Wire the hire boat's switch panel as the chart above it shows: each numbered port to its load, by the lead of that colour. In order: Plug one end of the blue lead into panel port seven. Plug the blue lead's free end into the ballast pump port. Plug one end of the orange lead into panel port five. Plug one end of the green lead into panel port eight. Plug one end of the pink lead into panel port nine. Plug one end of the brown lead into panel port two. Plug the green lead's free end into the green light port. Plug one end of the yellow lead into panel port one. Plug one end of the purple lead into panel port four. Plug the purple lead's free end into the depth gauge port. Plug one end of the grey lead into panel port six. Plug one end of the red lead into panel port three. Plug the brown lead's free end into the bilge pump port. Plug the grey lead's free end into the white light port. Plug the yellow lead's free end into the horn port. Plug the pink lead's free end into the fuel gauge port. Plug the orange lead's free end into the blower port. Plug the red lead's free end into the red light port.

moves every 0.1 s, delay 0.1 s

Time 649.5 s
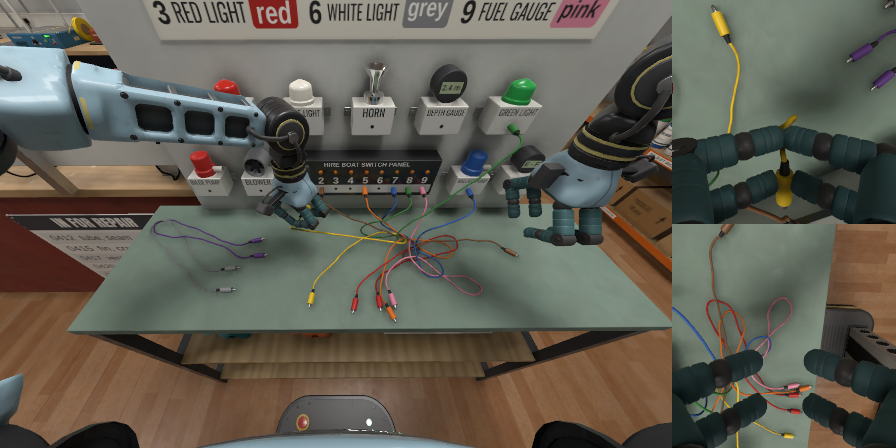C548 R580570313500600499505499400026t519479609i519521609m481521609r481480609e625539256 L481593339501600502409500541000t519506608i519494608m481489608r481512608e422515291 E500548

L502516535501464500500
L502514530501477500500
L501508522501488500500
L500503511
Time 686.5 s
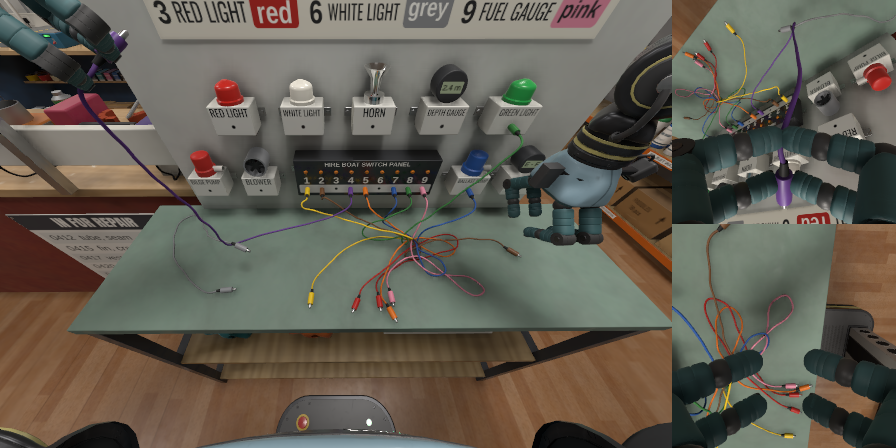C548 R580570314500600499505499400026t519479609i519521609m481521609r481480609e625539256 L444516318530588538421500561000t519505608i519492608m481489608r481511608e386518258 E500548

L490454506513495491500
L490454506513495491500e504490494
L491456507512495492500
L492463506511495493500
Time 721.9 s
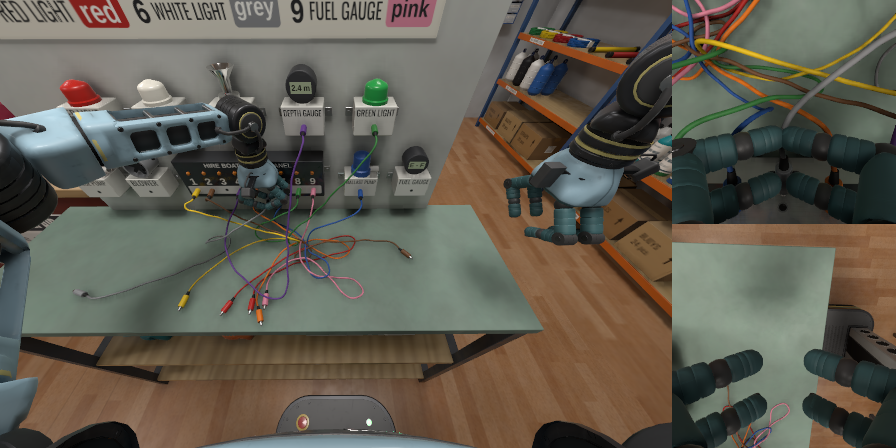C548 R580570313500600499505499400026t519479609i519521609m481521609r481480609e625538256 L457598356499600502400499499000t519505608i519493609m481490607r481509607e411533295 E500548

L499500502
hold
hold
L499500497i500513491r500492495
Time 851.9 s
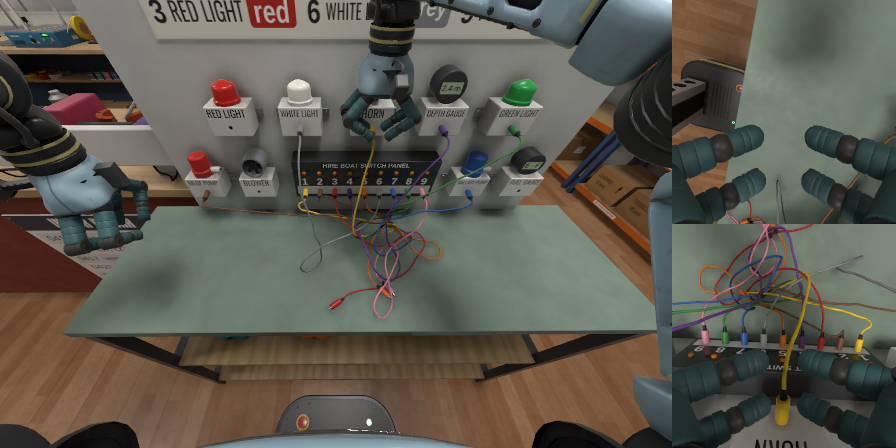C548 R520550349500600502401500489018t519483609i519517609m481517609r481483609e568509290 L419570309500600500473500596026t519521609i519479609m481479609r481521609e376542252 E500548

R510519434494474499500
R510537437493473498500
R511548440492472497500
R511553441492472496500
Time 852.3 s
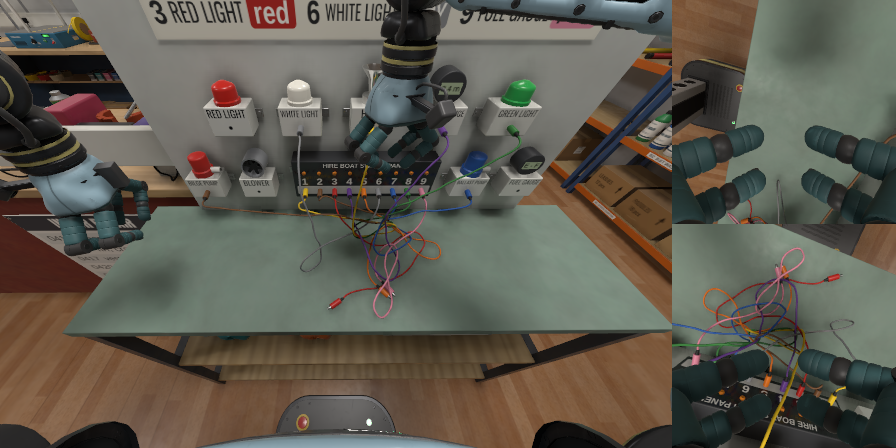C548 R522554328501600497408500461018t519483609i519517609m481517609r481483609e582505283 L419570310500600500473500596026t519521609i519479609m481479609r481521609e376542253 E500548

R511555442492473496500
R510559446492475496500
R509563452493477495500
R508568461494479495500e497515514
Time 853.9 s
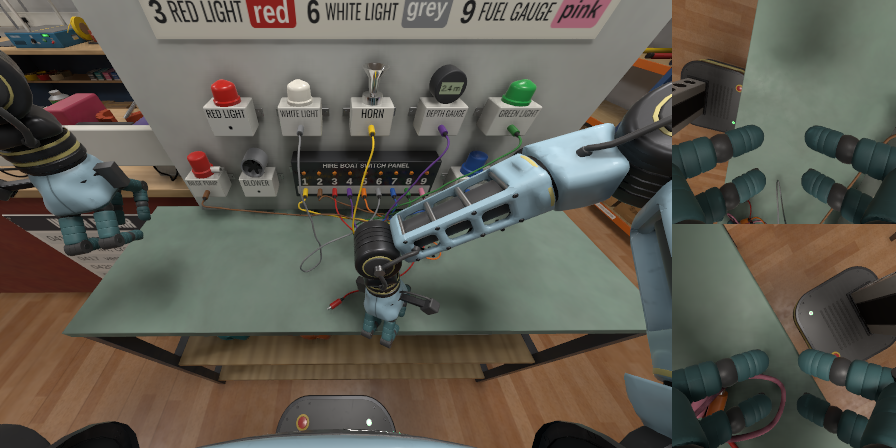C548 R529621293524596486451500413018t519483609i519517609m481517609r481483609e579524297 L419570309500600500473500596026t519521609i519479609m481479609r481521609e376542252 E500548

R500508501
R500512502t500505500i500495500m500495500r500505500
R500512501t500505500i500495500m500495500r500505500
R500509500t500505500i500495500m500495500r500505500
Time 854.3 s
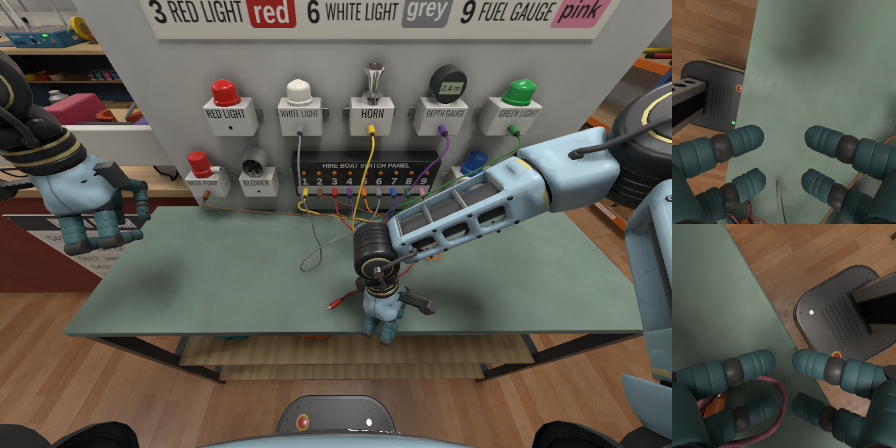C548 R529623294524596486451500413009t519487609i519513609m481513609r481487609e578526298 L419570310500600500473500596026t519521609i519479609m481479609r481521609e376542252 E500548

R501504500501500501500t500505500i500495500m500495500r500505500
R501501499t500505500i500495500m500495500r500505500
R501500499t500505500i500495500m500495500r500505500
Rt500505500i500495500m500495500r500505500
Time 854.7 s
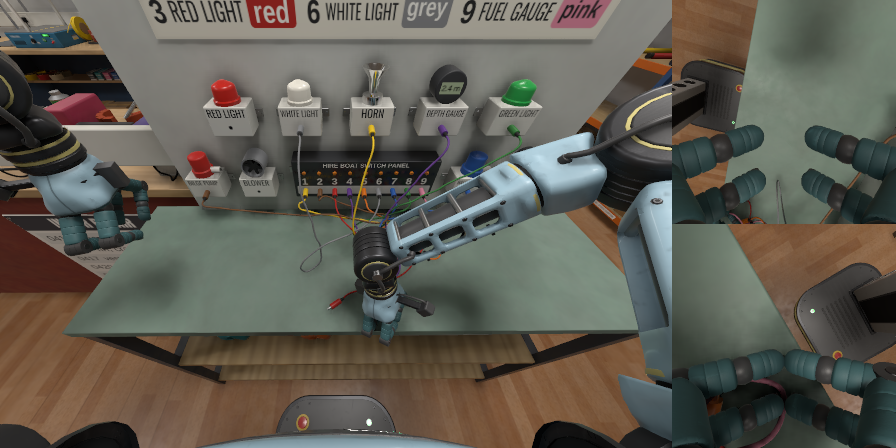C548 R529625294524596486451500413000t519493609i519507609m481508609r481492609e578527299 L419570310500600500473500596026t519521609i519479609m481479609r481521609e376542252 E500548

Rt500506499i500494499m500499499r500503499
R502500499t500505499r500501499
R504498499t500503497i500496496m500496497r500504497
R509493500500498499500t500505495i500491493m500491495r500508495
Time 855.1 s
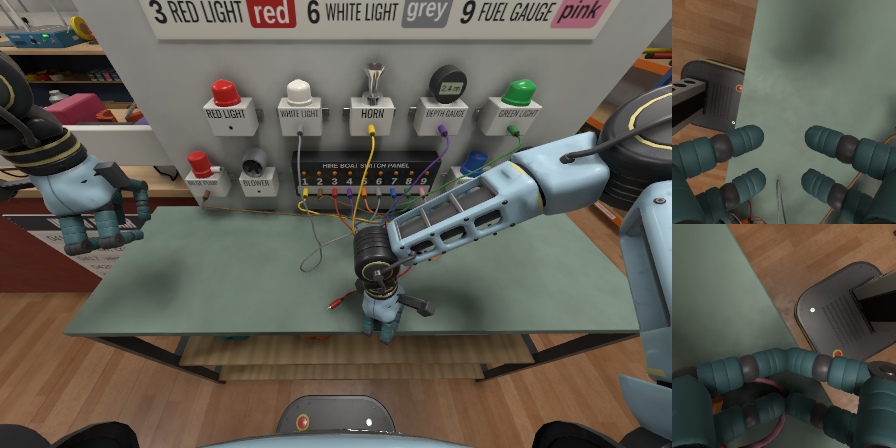C548 R529625294523596487451500413000t519496611i519507612m481508610r481493610e578527299 L419570310500600500473500596026t519521609i519479609m481479609r481521609e376542253 E500548

R516489501500495499500t500508492i500487489m500487491r500512491
R530488503499488499500t500510491i500485487m500485488r500514488
R542491506499480498500t500509492e536496484
R551494510499474498500e548510481
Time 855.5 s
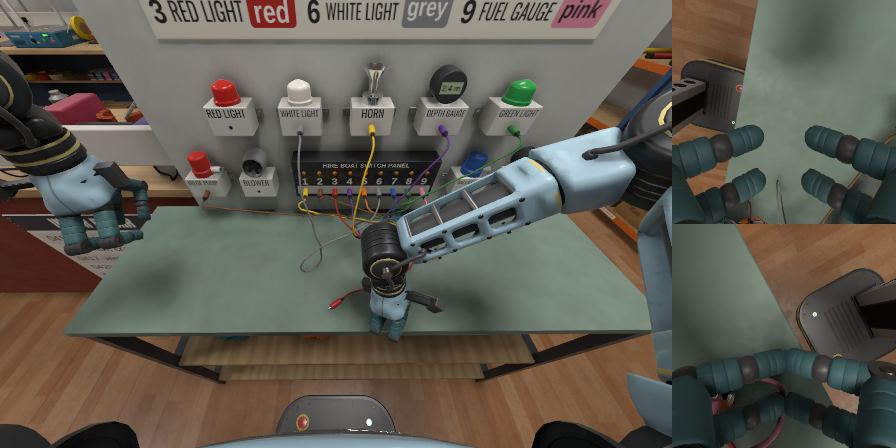C548 R532622294524596487454500411000t519496610i519506611m481506610r481494610e582525296 L419570309500600500473500596026t519521609i519479609m481479609r481521609e376542252 E500548

R554497513500471498500m500487489e558522476
R554499518500469499500e562533470
R553501523501468500500e561538463
R550502528501467501500e554539459
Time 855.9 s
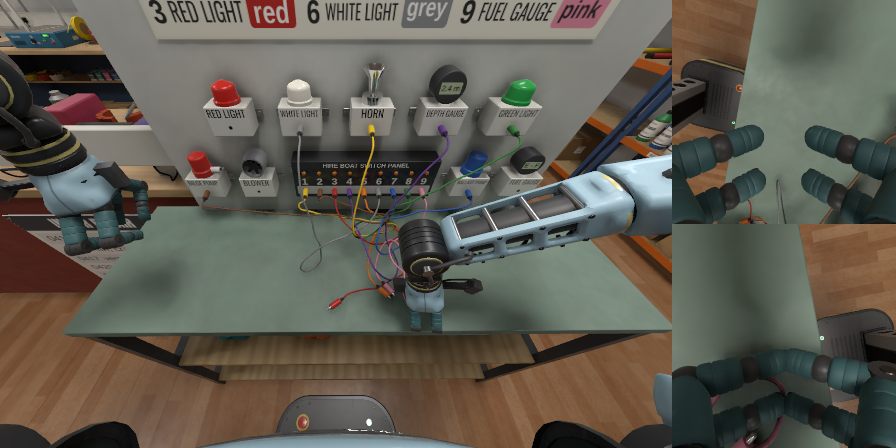C548 R551620299528596495486499401000t519496609i519506610m481506610r481494610e601530288 L419570310500600500473500596026t519521609i519479609m481479609r481521609e376542252 E500548

R548503531501467502500e546538456
R543505534500466503500e533531461
R538506537500466503500
R531507538500467503500
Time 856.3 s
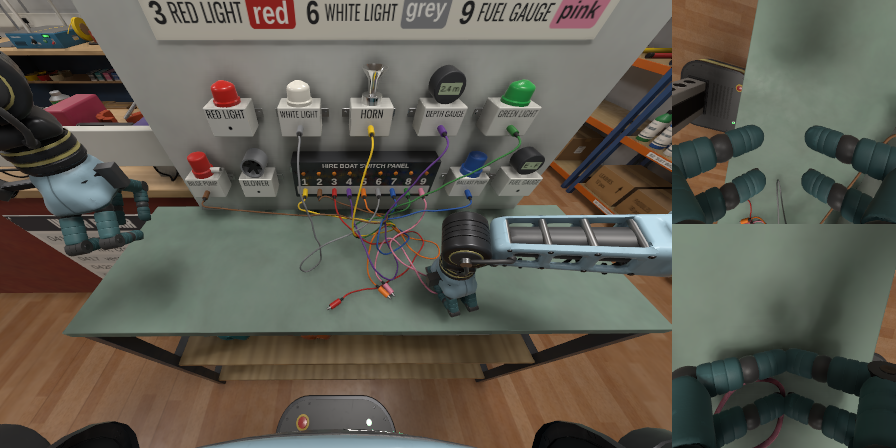C548 R566622310524597506525499403000t519496609i519506610m481506610r481494610e617543274 L419570310500600500473500596026t519521609i519479609m481479609r481521609e376542253 E500548

R524507537500470503500
R516507530500475502500
R510505522500481501500
R505503513
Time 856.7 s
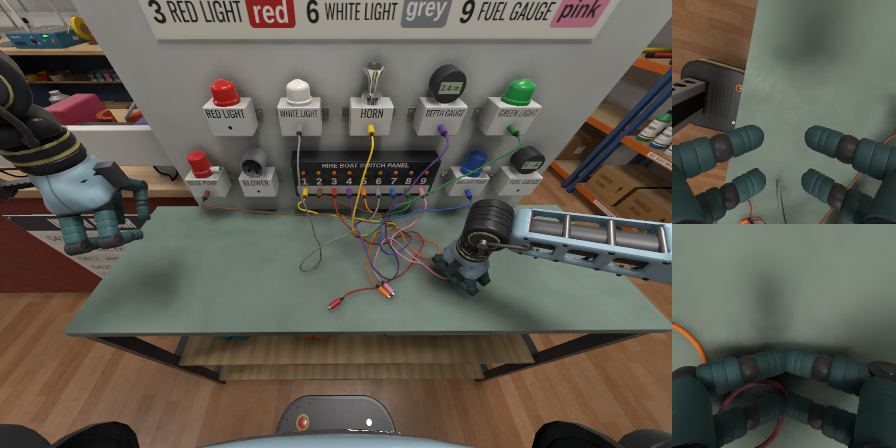C548 R575624321518598511555500416000t519496609i519506610m481506610r481494610e621546269 L419569310500600500473500596026t519521609i519479609m481479609r481521609e376542253 E500548

R502501506500495500500
hold
hold
hold
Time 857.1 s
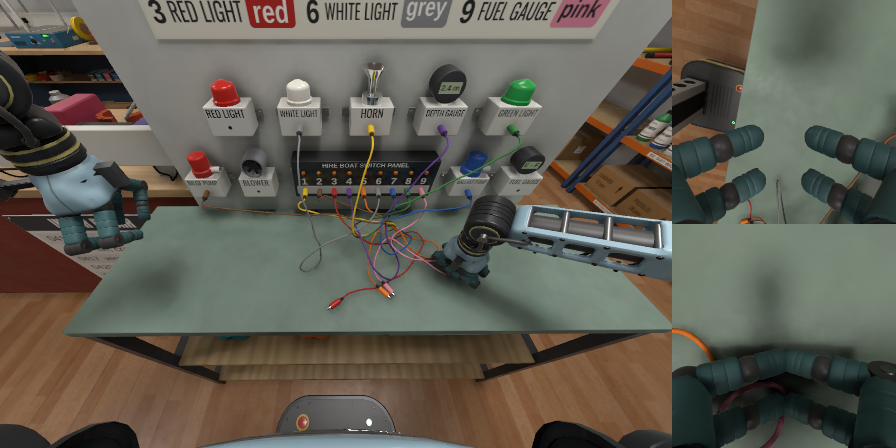C548 R576625326516598513565500424000t519496609i519506610m481506610r481494610e621546269 L419569310500600500473500596026t519521609i519479609m481479609r481521609e376542253 E500548

hold
hold
R499499499
hold
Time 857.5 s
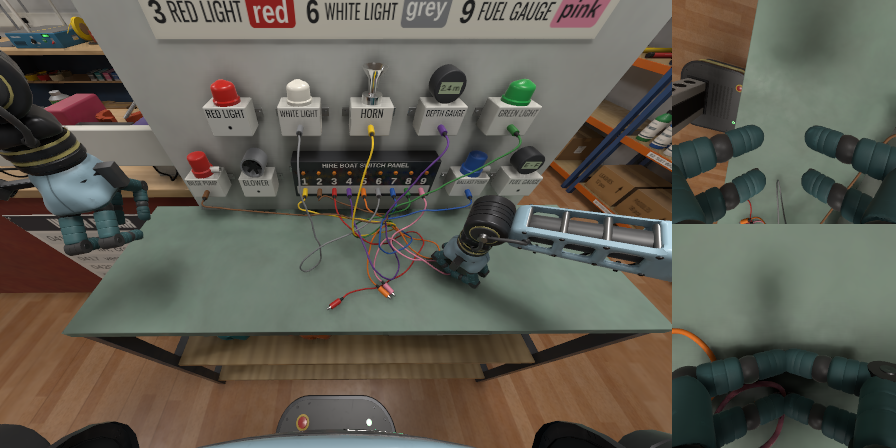C548 R576625326516598513565500424000t519496609i519506610m481506610r481494610e621546269 L419569310500600500473500596026t519521609i519479609m481479609r481521609e376542253 E500548

hold
hold
R500500500
hold
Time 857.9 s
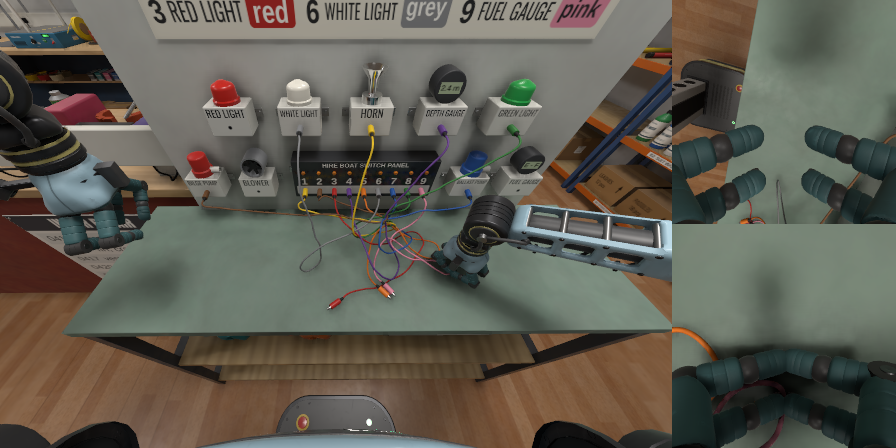C548 R576625326516598513565500424000t519496609i519506610m481506610r481494610e621546270 L419569310500600500473500596026t519521609i519479609m481479609r481521609e376542253 E500548

hold
hold
hold
hold
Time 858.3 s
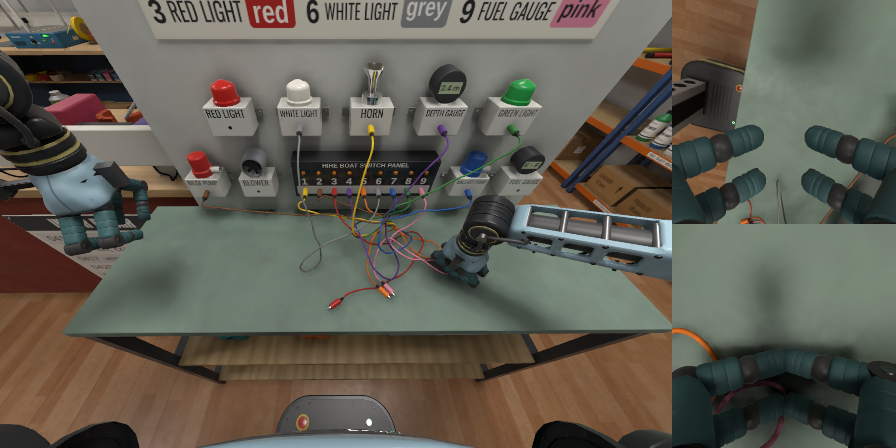C548 R576625326516598513565500424000t519496609i519506610m481506610r481494610e620546270 L419569310500600500473500596026t519521609i519479609m481479609r481521609e376542253 E500548

hold
hold
hold
hold
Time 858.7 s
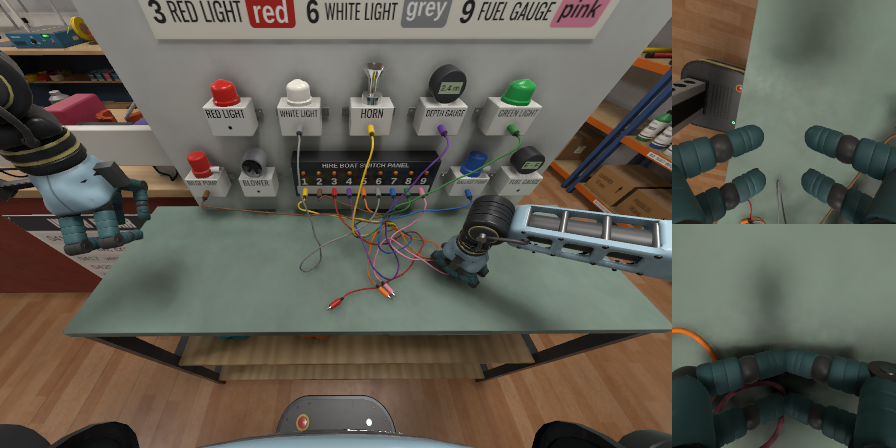C548 R576625326516598513565500424000t519496609i519506610m481506610r481494610e620546270 L419569310500600500473500596026t519521609i519479609m481479609r481521609e376542253 E500548

hold
hold
hold
hold
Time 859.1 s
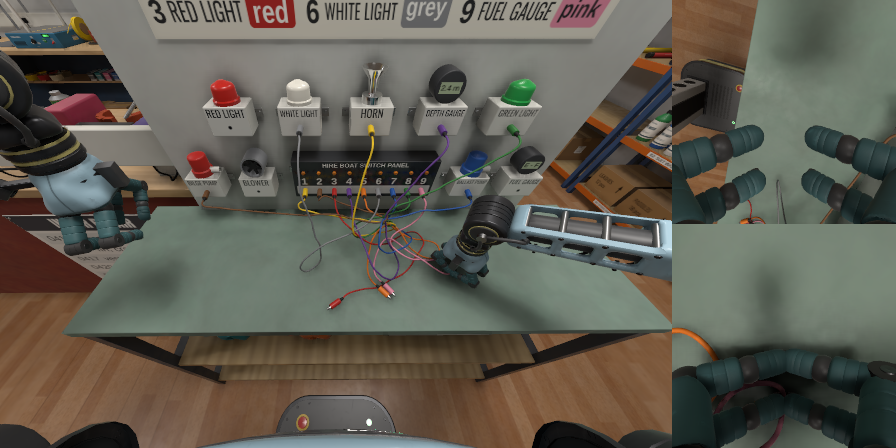C548 R576625326516598513565500424000t519496609i519506610m481506610r481494610e620546270 L419569310500600500473500596026t519521609i519479609m481479609r481521609e376542253 E500548

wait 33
Rt500508493i500487488r500513489
R500499499t500501496i500494493m500495494r500505494
Rt500491499i500506498m500506498r500494498
Rt500486500i500513499m500513499r500487499
Rt500487501m500514500r500486500
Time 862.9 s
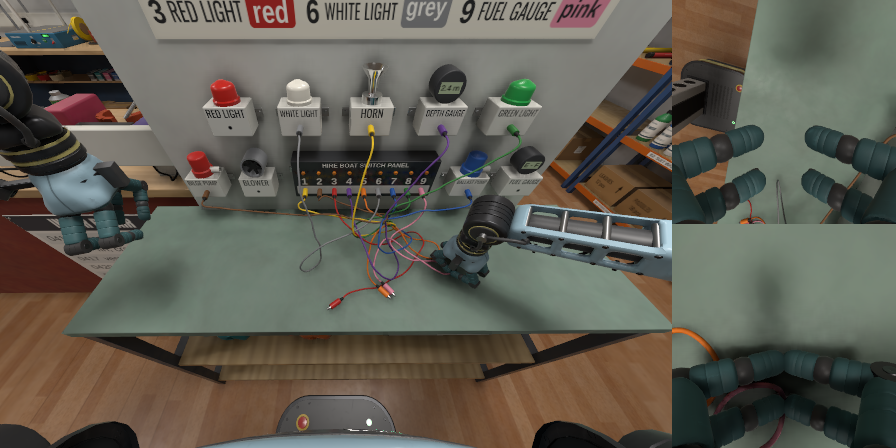C548 R576625326516598513565500424000t519492608i519508608m481508608r481492608e620546270 L419569310500600500473500596026t519521609i519479609m481479609r481521609e376542253 E500548

Ri500509501m500510501r500490501
Rm500504500r500496500
Rm500501500
hold
R500499499
R500498499
hold
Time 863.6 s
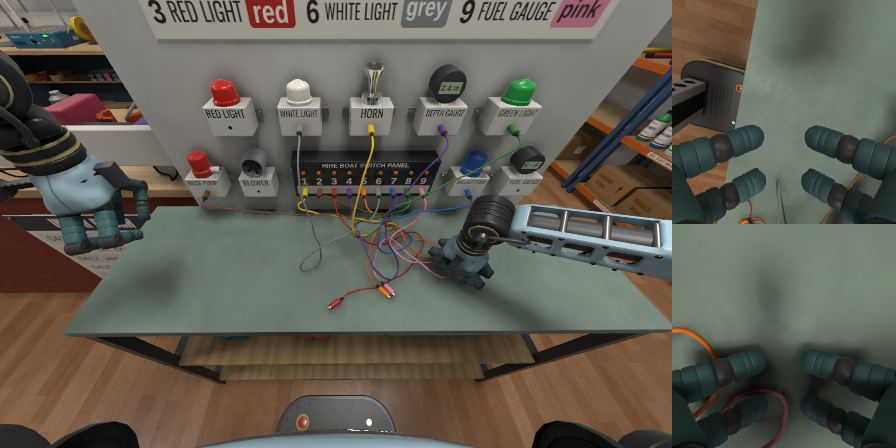C548 R576625326516598513565500424022t519481609i519519609m481519609r481481609e620546270 L419569310500600500473500596026t519521609i519479609m481479609r481521609e376542253 E500548

R500496499501501500500
R501490498501503500500
R501482497500508500500
R499475495500514500500
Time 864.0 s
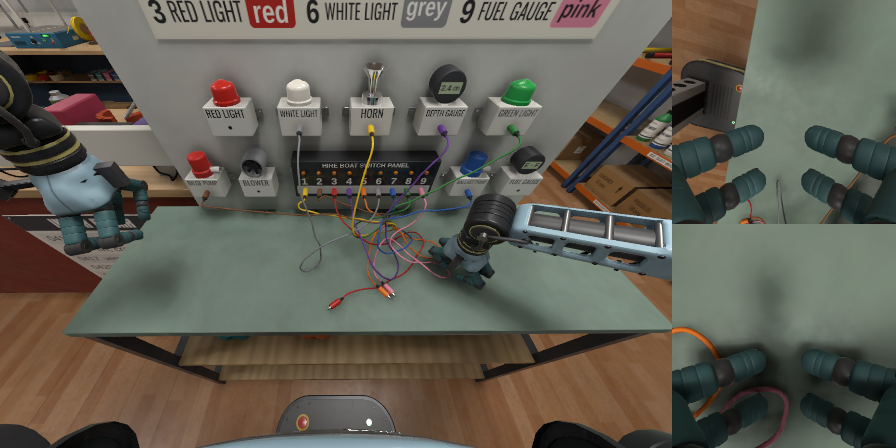C548 R576623326516598514564500423022t519481609i519519609m481519609r481481609e621546269 L419569310500600500473500596026t519521609i519479609m481479609r481521609e376542252 E500548

R492474490499523501500
R478478480499536502500
R465486471499549502500e486489521
R454493465499557502500e481488528
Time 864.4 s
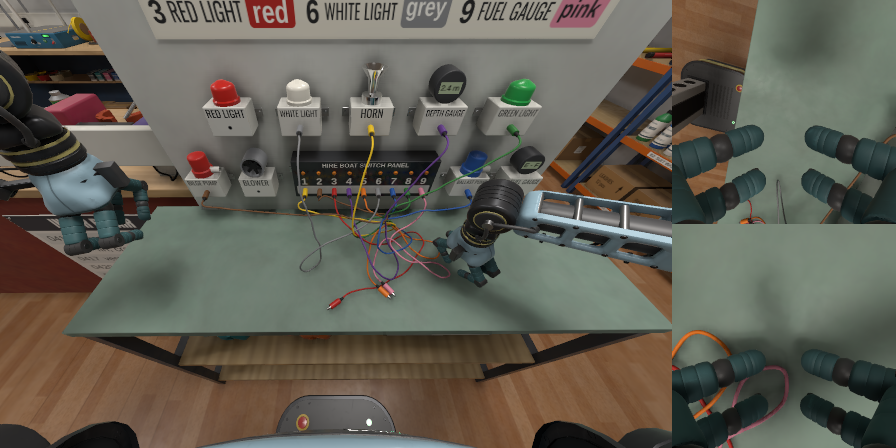C548 R573615323517598509544501410022t519481609i519519609m481519609r481481609e620544269 L419569310500600500473500596026t519521609i519479609m481479609r481521609e376542253 E500548

R448498465499560502500e476490533
R444504471499559502500e471494537
R444509479500555501500e467498539
R448514487499549501500e465502537
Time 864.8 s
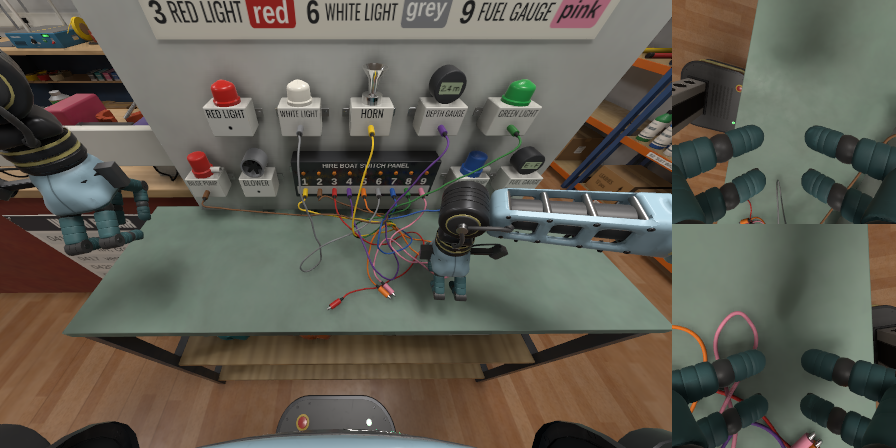C548 R557614312517598497478501402022t519481609i519519609m481519609r481481609e613540279 L419570310500600500473500596026t519521609i519479609m481479609r481521609e376542253 E500548

R456516492499540501500
R470516497499528501500
R482514499500517501500
R492509500
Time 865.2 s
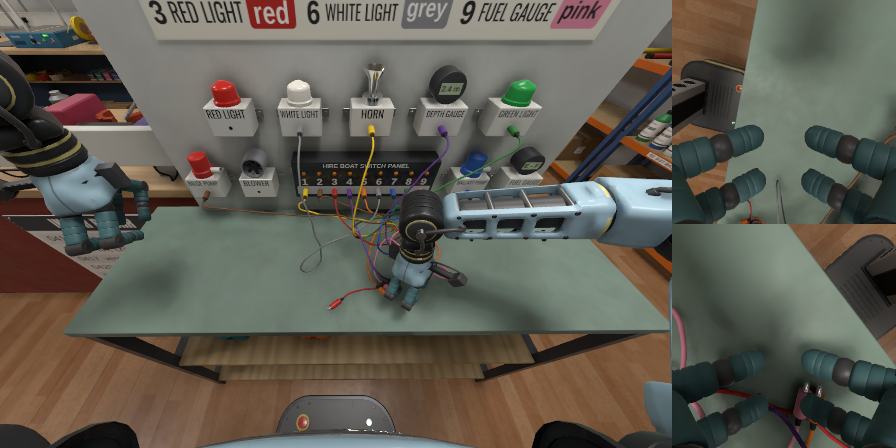C548 R543618308514598489436501423022t519481609i519519609m481519609r481481609e603541290 L419570310500600500473500596026t519521609i519479609m481479609r481521609e376542252 E500548

hold
hold
hold
R499503498500503501500
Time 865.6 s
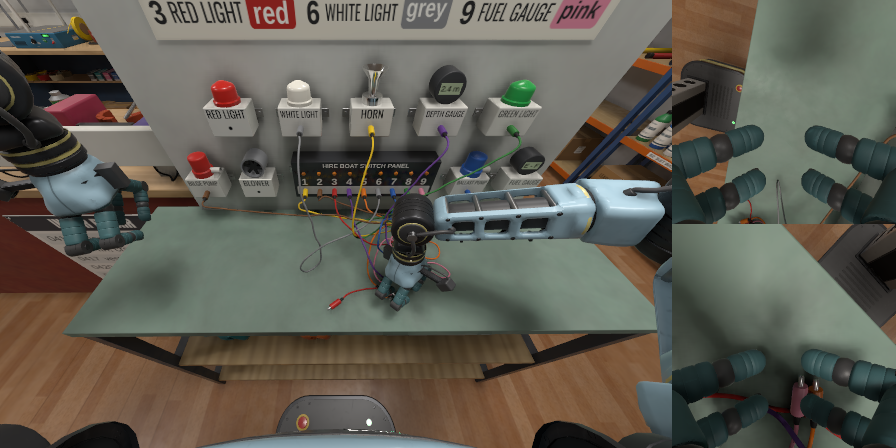C548 R539621309512598488429500430022t519481609i519519609m481519609r481481609e601543292 L419570309500600500473500596026t519521609i519479609m481479609r481521609e376542252 E500548

R499506497500506501500
R499507497
R500507498
R501506499
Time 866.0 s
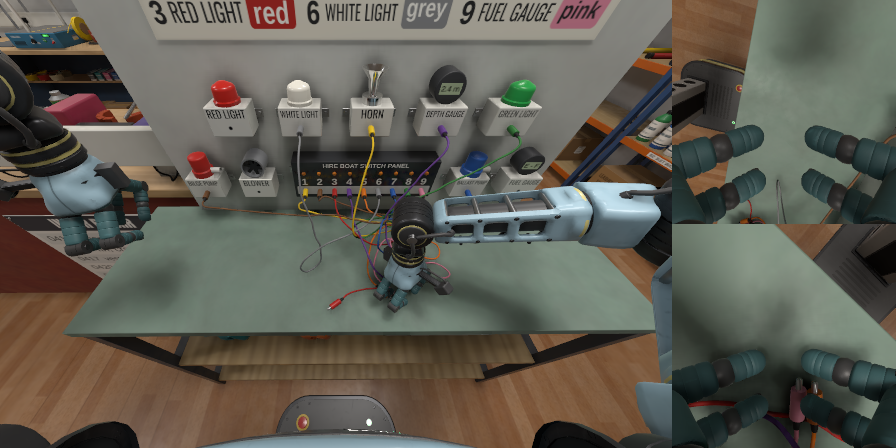C548 R539623308511599487425500434022t519481609i519519609m481519609r481481609e601543292 L419570309500600500473500596026t519521609i519479609m481479609r481521609e376542252 E500548

R501506500
R502506500
R502507501m500502503
Rm500503504
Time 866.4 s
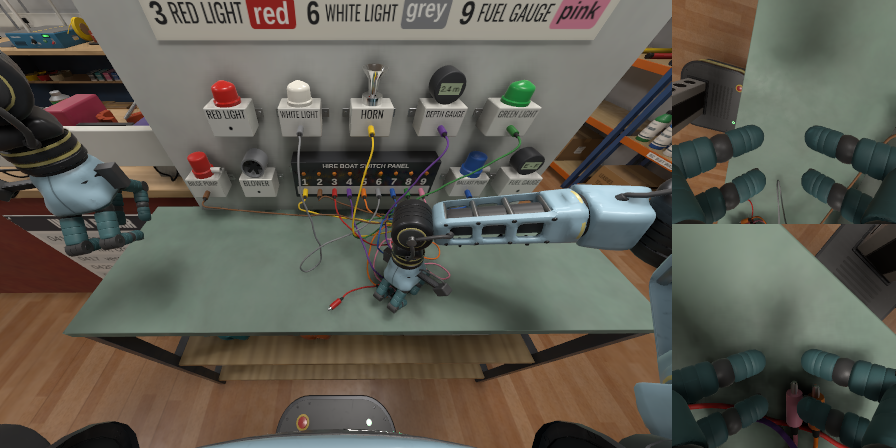C548 R539625309511599487425499434022t519481609i519519609m481517606r481481609e601544292 L419570310500600500473500596026t519521609i519479609m481479609r481521609e376542253 E500548

R501503500
hold
Rm500502502
hold
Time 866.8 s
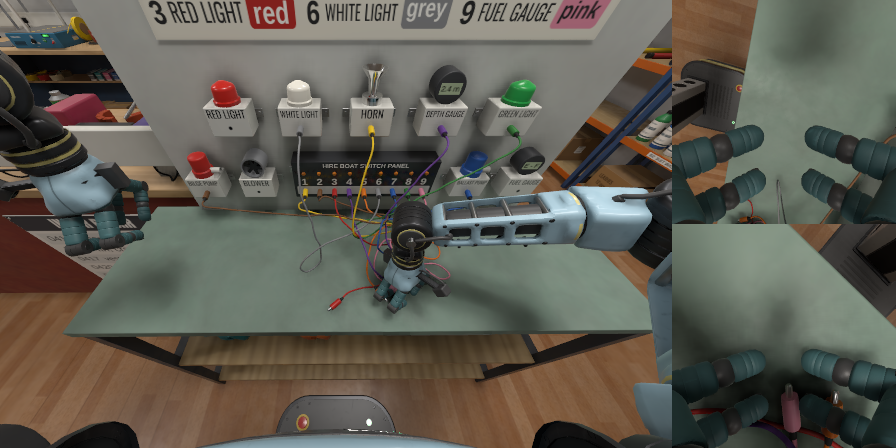C548 R539626309511599487425499434022t519481609i519519609m481518609r481481609e601545292 L419570310500600500473500596026t519521609i519479609m481479609r481521609e376542252 E500548

hold
Rm500502502
hold
hold
R500501498500499499500t500505500i500495500m500496501r500505500
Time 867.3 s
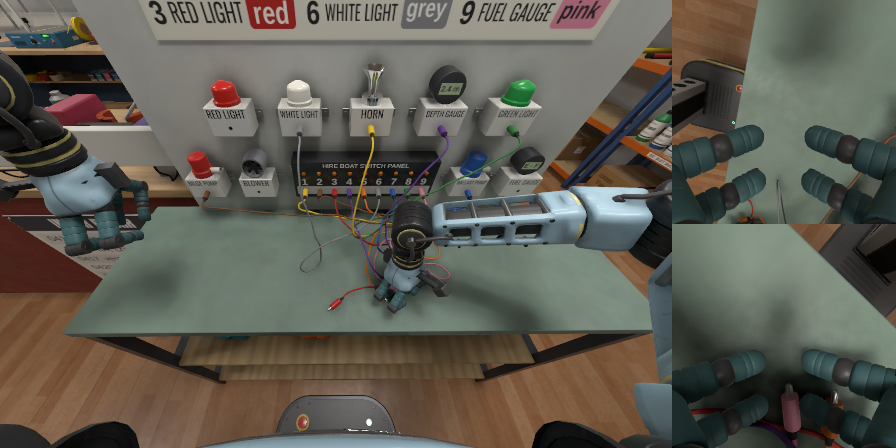C548 R539626309510599487425499434022t519481609i519519609m481519609r481481609e601545292 L419570310500600500473500596026t519521609i519479609m481479609r481521609e376542252 E500548

R500501498500497499500m500495500
R500501498500496499500t500505500i500495500m500495500
R500502498500496500500t500505500i500495500m500495500r500505500
R500502499500497500500t500501500i500499500m500500501r500501500
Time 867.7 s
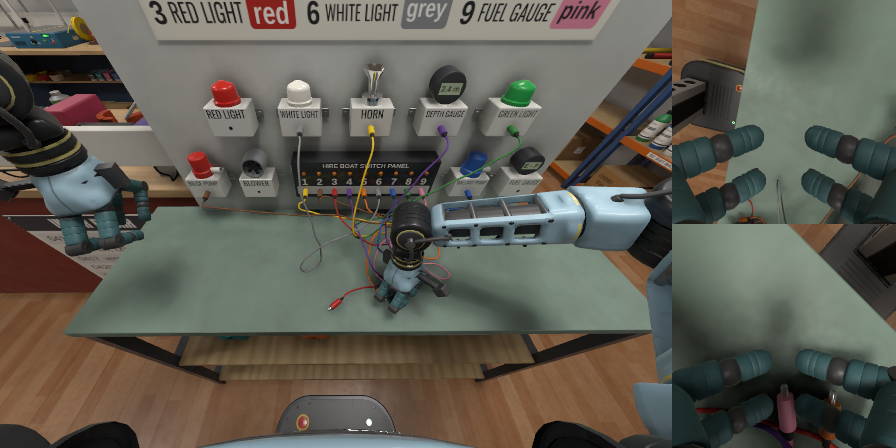C548 R539626309511599487427500432013t519485609i519515609m481514608r481485609e601545292 L419570310500600500473500596026t519521609i519479609m481479609r481521609e376542252 E500548

Rt500502498i500496498m500497499r500503498
Rt500504496i500493495m500494496r500507495
Rt500506495i500490493m500491494r500510493
R502500497
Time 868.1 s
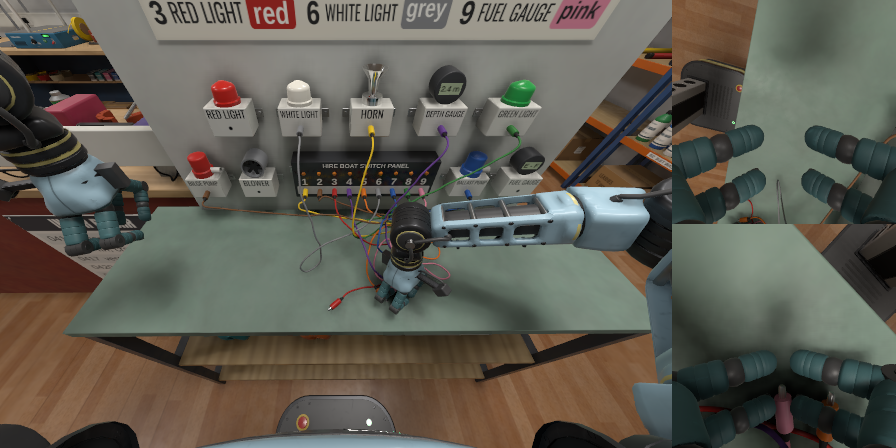C548 R539626308511599487428499430006t519489607i519510608m481511607r481487608e601545292 L419570310500600500473500596026t519521609i519479609m481479609r481521609e376542253 E500548

R504499495500500499500t500503499i500495497m500492496r500510494
R509498491499499498500t500500501i500500501m500494497r500507496
R514496488498498497500t500497503i500505504m500499501r500502500
R519497485498496497500t500497504i500506505m500500503r500501502
